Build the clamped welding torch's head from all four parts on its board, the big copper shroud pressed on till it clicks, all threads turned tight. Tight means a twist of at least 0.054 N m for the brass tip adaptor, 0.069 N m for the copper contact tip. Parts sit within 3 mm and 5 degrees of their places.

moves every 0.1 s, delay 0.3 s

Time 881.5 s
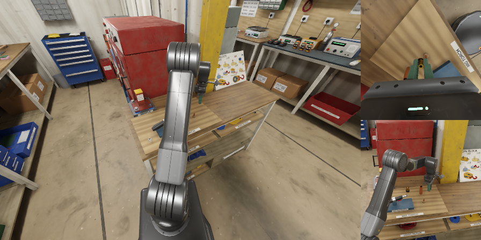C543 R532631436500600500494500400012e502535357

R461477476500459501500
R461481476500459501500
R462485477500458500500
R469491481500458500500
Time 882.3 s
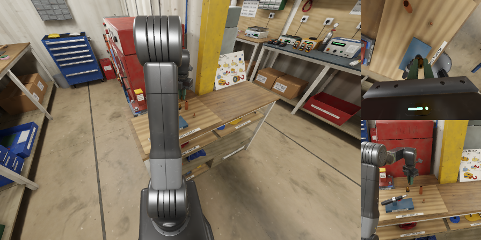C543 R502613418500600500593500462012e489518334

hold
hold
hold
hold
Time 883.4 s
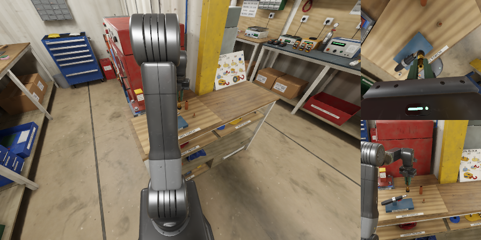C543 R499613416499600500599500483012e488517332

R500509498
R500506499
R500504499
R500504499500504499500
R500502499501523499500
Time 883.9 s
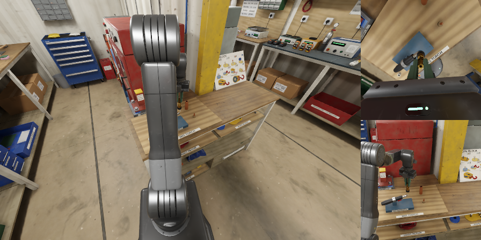C543 R499616416499600499599500484012e487518333

R500501499501544500500
R500501499500555500500
R500501499500557500500
R500501499500557500500
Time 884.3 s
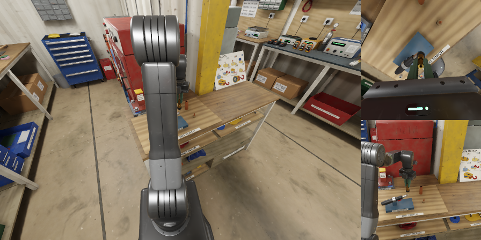C543 R499618416500600500596500471012e487518334

R500501499500557500500
R500501499500557499500
R500501500500557499500
R500501500500557500500
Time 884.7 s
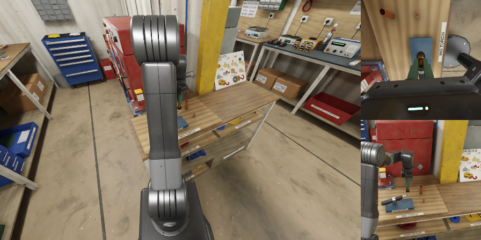C543 R499618416499600500544500410012e487518334

R500501500500557500500
R500501500500558500500
R500501500500558500500
R500501500500557500500
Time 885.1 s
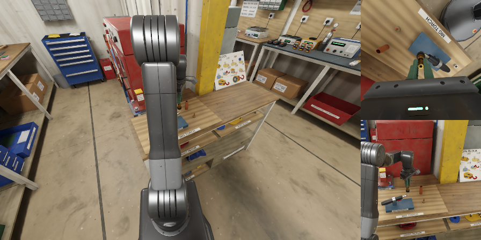C543 R499618416500600500463500407012e487518334

R500501500500557500500
R500501500500557500500
R500501500500557500500
R500501500500557500500
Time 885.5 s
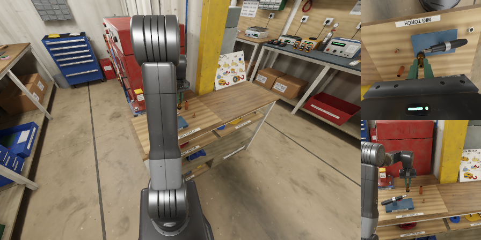C543 R499618416500600500406500465012e487518334

R500501500500557500500
R500500500500557500500
R500500500500558500500
R500500500500558500500
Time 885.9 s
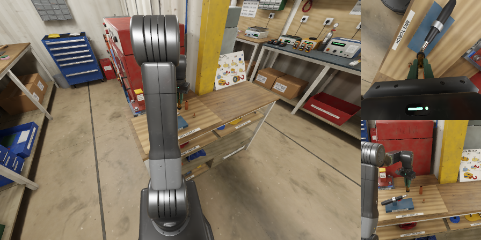C543 R499618416500600500407500537012e487518334

R500500500500557500500
R501500500500557500500
R501500500500557500500
R501500499500557500500
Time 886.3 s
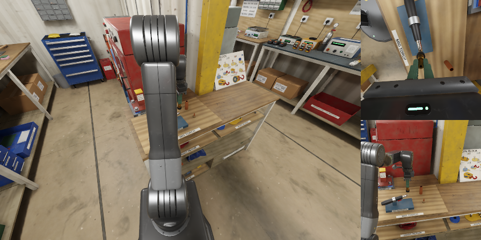C543 R499618416500600500475500597012e487518334

R500500499500557500500
R500500499500557500500
R500500499500553500500
R500500499500534500500
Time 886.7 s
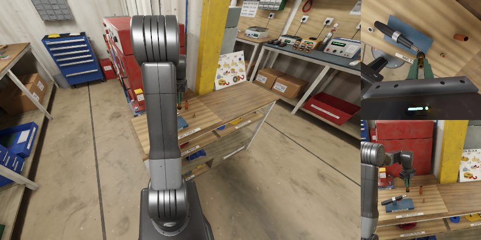C543 R499618416500600500555500584012e487518334

hold
R500500499500502500500
hold
R500500499500500500510
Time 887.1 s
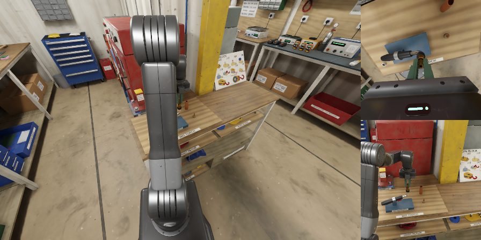C543 R499618416500600500596500528012e487518334

R500500499500500500509
hold
hold
hold
hold
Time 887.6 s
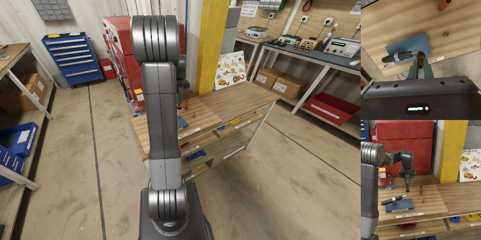C543 R499618416500600500597500526012e487518334

R500499499500496500500
R500499499500477500500
R500499499500456500500
R500499499500445500500
R500499498500443500500
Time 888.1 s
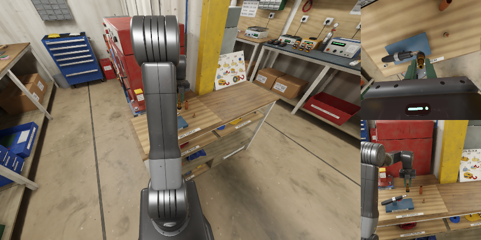C543 R499618416500600500596500528021e487518334

R500499498500443500500
R500499499500444501500
R500500500500444501500
R500500499500444500500
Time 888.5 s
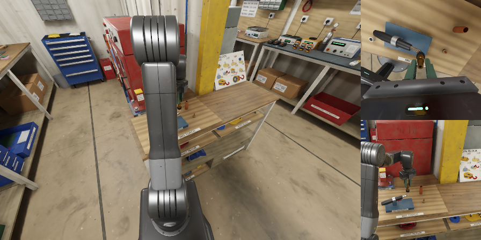C543 R499618416500600500553500585021e487518334

R500499498500443500500
R500499499500443500500
R500499499500444500500
R500500499500444500500
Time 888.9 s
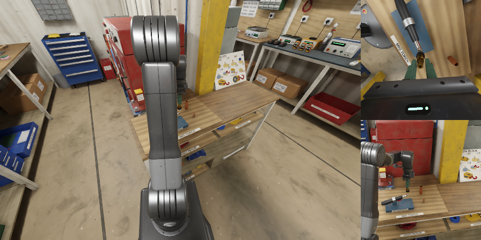C543 R499618416500600500473500596021e487518334

R500499499500443500500
R500499499500443500500
R500499499500443500500
R500500498500444500500
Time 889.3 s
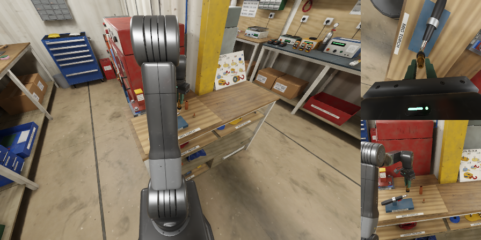C543 R499618416500600500410500544021e487518334

R500499499500444500500
R500499499500443500500
R500499499500443500500
R500500498500444500500
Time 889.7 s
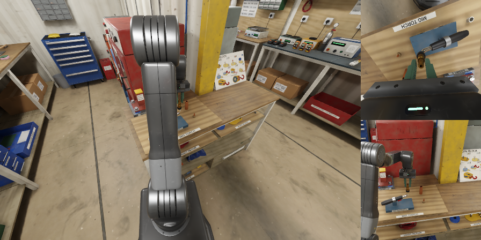C543 R499618416500600500407500463021e487518334

R500499499500444500500
R499499499500443500500
R499499499500443500500
R500499498500444500500
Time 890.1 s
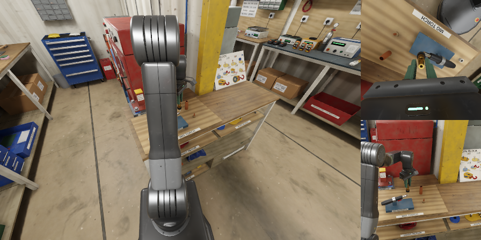C543 R499618416500600500466500406021e487518334

R500499499500444500500
R500499499500443500500
R500500499500443500500
R500500498500448501479
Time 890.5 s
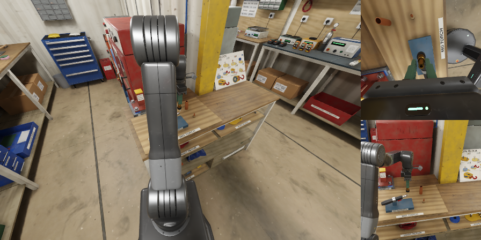C543 R499618416500600500547500412021e487518334

R500499498500470501500
R500499499500494500500
R500499499500513500500
R500499499500524500500
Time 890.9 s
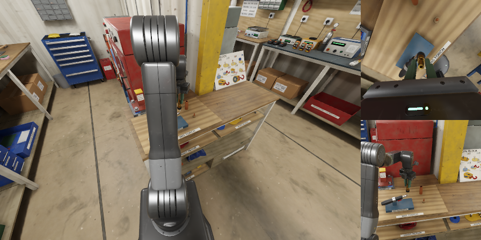C543 R499618416500600500596500473021e487518334

R500499499500538500500
R500499499500548500500
R500499499500553500500
R500499499500554499500
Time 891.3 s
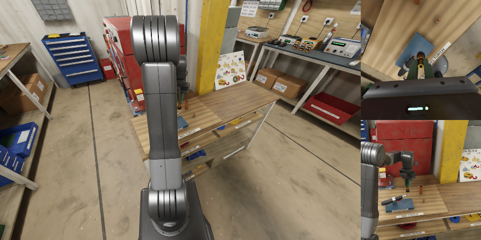C543 R499618416500600500593500463014e487518334

R500499499500554499500
R500499499500554500500
R500499499500554500500
R500499500500554500500
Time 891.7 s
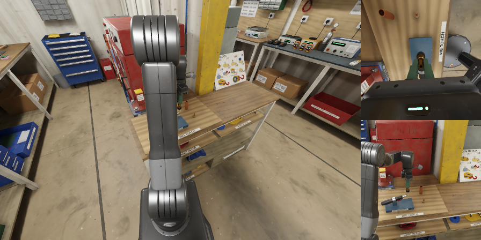C543 R499618416500600500543500410014e487518334

R500499500500554500500
R500499500500554500500
R500499500500554500500
R500499500500555500500
